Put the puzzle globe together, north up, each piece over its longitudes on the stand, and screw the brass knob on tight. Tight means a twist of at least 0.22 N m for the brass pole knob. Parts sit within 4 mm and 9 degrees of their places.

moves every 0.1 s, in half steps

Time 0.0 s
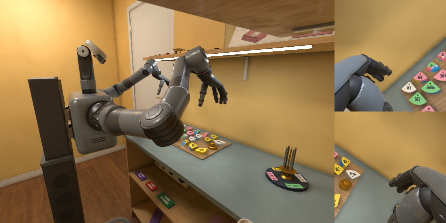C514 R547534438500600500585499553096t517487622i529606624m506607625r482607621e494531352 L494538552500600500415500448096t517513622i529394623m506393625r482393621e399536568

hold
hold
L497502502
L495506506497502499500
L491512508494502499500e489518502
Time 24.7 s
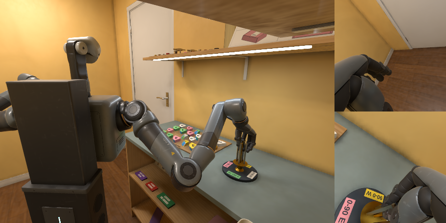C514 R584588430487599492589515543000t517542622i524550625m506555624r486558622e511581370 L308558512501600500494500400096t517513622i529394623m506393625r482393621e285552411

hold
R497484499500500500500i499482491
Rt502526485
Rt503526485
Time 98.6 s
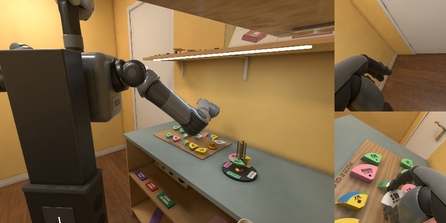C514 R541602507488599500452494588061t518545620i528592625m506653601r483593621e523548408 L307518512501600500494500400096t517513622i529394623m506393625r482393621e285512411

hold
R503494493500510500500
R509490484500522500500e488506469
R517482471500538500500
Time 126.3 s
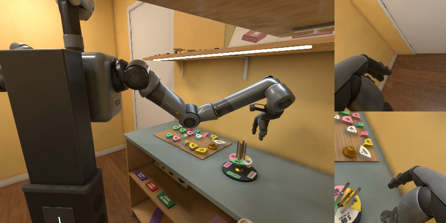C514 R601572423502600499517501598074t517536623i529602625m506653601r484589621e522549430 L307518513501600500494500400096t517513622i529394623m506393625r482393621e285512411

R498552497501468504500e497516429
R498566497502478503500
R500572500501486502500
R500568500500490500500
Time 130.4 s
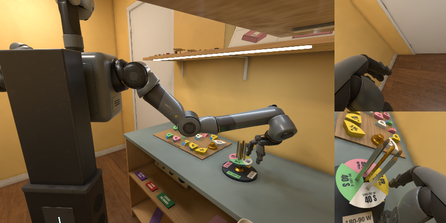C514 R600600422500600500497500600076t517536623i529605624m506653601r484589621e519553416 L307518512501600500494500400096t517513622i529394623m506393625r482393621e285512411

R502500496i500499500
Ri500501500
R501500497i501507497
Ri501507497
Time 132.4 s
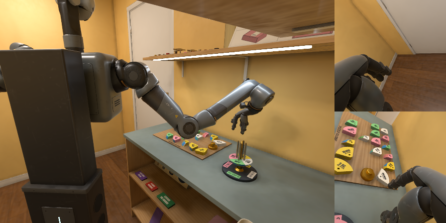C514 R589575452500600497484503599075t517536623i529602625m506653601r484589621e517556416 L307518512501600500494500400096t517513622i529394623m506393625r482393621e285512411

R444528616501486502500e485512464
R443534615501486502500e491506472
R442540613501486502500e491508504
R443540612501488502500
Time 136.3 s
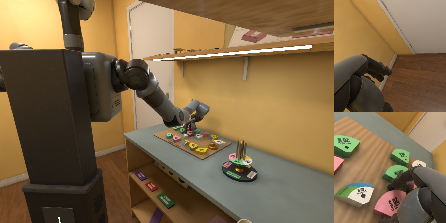C514 R540612536500600493451506587086t517522623i528597625m506653601r483598621e505556448 L307518512501600500494500400096t517513622i529394623m506393625r482393621e285512411

hold
hold
R500500500t500510500i499495500r501493500
Ri499493500r501490500
Ri499493500r501491500
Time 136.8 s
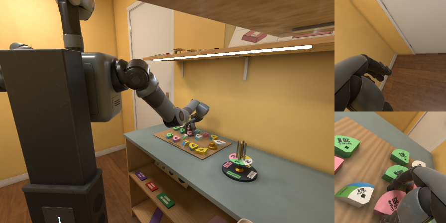C514 R540612536500600493451506587076t517530624i528591625m506653601r484590621e505556448 L307518512501600500494500400096t517513622i529394623m506393625r482393621e285512411

Ri500495500
Rt500502500i500496500
Rt500504500i499494500r500498500
Rt500505499i499493499
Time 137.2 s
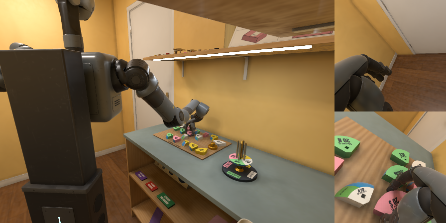C514 R540612536500600493451506587073t517530624i527588625m506653601r484588621e505556448 L307518512501600500494500400096t517513622i529394623m506393625r482393621e285512411

Rt500507499i499493499r500498500
Rt500508498
Rt501509498i499494500
hold
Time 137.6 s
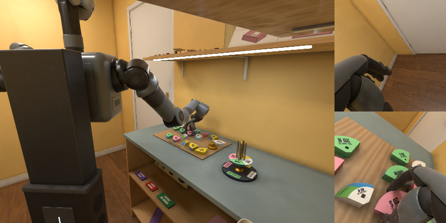C514 R540612536500600493451506587072t516531624i527587624m506653601r484587621e504556448 L307518512501600500494500400096t517513622i529394623m506393625r482393621e285512411

hold
R500494500
R500484500
R501470497e496504498
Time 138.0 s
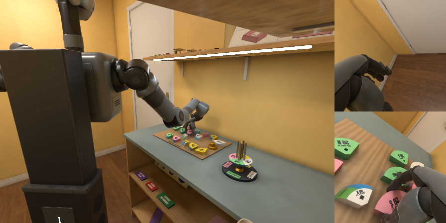C514 R540610536500600493451506587072t516532624i527587624m506653601r484587621e505556448 L307518512501600500494500400096t517513622i529394623m506393625r482393621e285512411

R502460489500502500500
R510450469500506500500
R519446446500510500500
R528444420500516500500
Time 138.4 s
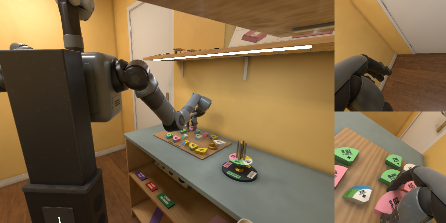C514 R543599528500600493456506590072t516532624i527587624m506653601r484587621e505559442 L307518513501600500494500400096t517513622i529394623m506393625r482393621e285512411

R536446397497520499500
R539446383497522499500
R539446381500522500500e492518425
R539446381498522501500e492512432
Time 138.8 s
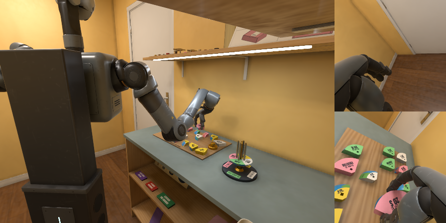C514 R552587502500600493472506596072t516532624i527587624m506653601r484587621e504564424 L307518512501600500494500400096t517513622i529394623m506393625r482393621e285512411

R539448381497524499500e496508437
R540448382497524499500e500502440
R541448380497522499500e512490422
R541454380498522501500e518476400
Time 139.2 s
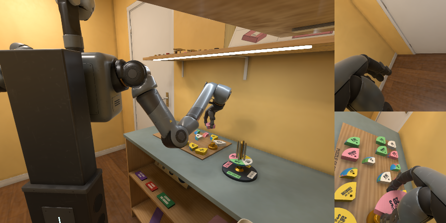C514 R561575476499600492489508599072t516532624i527587624m506653601r484587621e504564409 L307518513501600500494500400096t517513622i529394623m506393625r482393621e285512411

R541462377498524501500e513472399
R542474374498524501500e501470402
R541484377497524499500e489476420
R540494382499524498500
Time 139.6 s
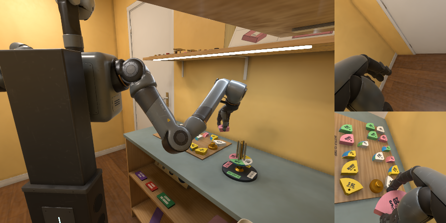C514 R570570448498600492508508599072t516532624i527587624m506653601r484587621e505558388 L307518512501600500494500400096t517513622i529394623m506393625r482393621e285512411

R536502393499520498500
R528506417497516499500
R520508445498510501500
R510508472498506501500
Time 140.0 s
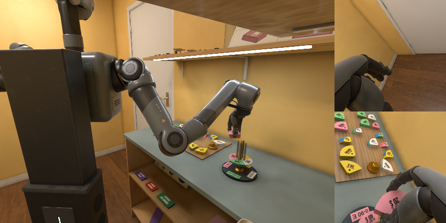C514 R575572432497600492518509598072t516532624i527587624m506653601r484587621e501557381 L307518512501600500494500400096t517513622i529394623m506393625r482393621e285512411

R503506491
hold
hold
hold
hold
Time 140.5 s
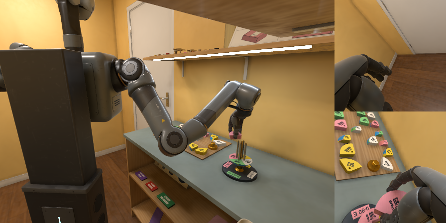C514 R576572431497600491519509598072t516532624i527587624m506653601r484587621e501557381 L307518512501600500494500400096t517513622i529394623m506393625r482393621e285512411

R500504500
R500508500
R502510499
R502512499
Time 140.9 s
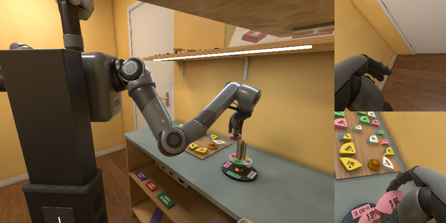C514 R576574431497600491519509598072t516532624i527587624m506653601r484587621e500557381 L307518512501600500494500400096t517513622i529394623m506393625r482393621e285512411

R500512500
R500512500
R500518500
R500526500
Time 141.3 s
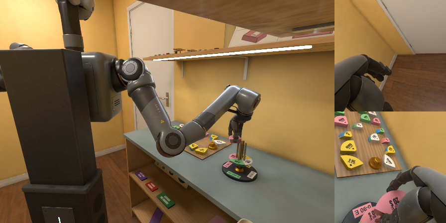C514 R576578431497600491519509598072t516532624i527587624m506653601r484587621e499558381 L307518512501600500494500400096t517513622i529394623m506393625r482393621e285512411

R500538500
R500548500
R500552500
R500550500
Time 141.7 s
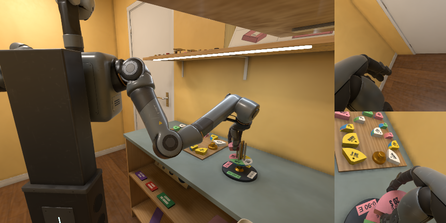C514 R576588431497600491519509598072t516532624i527587624m506653601r484587621e496560381 L307518512501600500494500400096t517513622i529394623m506393625r482393621e285512411

R499544498
R500534500
R500520500
R500510500
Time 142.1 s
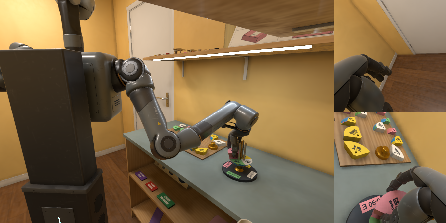C514 R576595431497600491519509598072t516532624i527587624m506653601r484587621e495561382 L307518512501600500494500400096t517513622i529394623m506393625r482393621e285512411

hold
hold
hold
Rt501485499i501508500r499512500
Rt503481498i501510499r498516498
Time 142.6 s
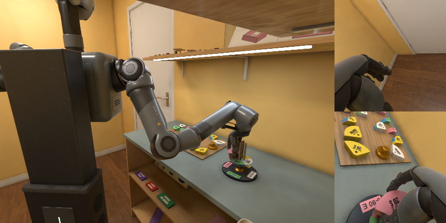C514 R576595431497600491519509598079t517526624i528590624m506653601r483594621e494561382 L307518512501600500494500400096t517513622i529394623m506393625r482393621e285512411

Rt504479498i501512499r498516497
Rt500492500i501506500r499506499
Rt498503501i500501501r500498501
Rt498508501i500498501r501495502
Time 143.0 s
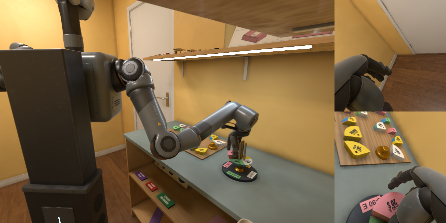C514 R576595431497600491519509598094t518515623i528598624m506653601r482602620e494561382 L307518512501600500494500400096t517513622i529394623m506393625r482393621e285512411

Rt499508501r500495501
Ri500498500
hold
hold
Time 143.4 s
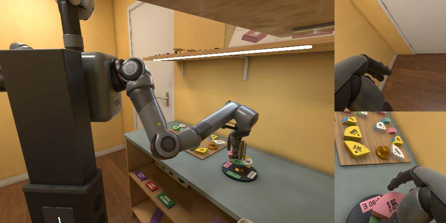C514 R576595431497600491519509598087t517521624i528596624m506653601r483598621e494561382 L307518512501600500494500400096t517513622i529394623m506393625r482393621e285512411

R500490500
R500478500
R500460500
R500442500e513494498
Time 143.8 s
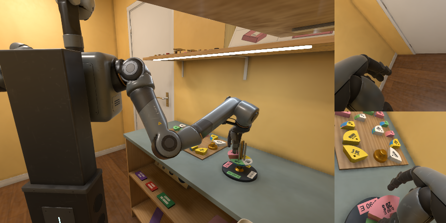C514 R576588431497600491519509598086t517522624i528596624m506653601r483598621e495560381 L307518512501600500494500400096t517513622i529394623m506393625r482393621e285512411

R498428501e519492499
R497422507500498500500e524488500
R491430523500496500500
R483444546500494500500
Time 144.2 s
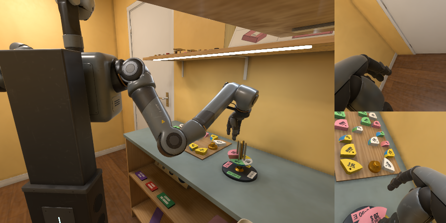C514 R574573435498600491517509598086t517522624i528596624m506653601r483598621e500558382 L307518512501600500494500400096t517513622i529394623m506393625r482393621e285512411

R472464575500490500500
R463482598501486502500
R458498612501484502500
R454508619501482502500
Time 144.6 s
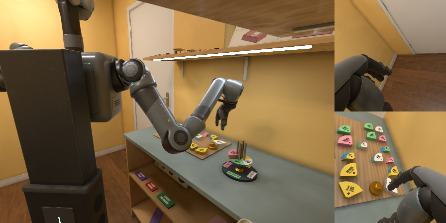C514 R566570457498600491506509599086t517522624i528596624m506653601r483598621e505559388 L307518512501600500494500400096t517513622i529394623m506393625r482393621e285512411

R452516621501482502500
R452524618503482501500
R454530617503482501500
R454536619503482501500e508510565
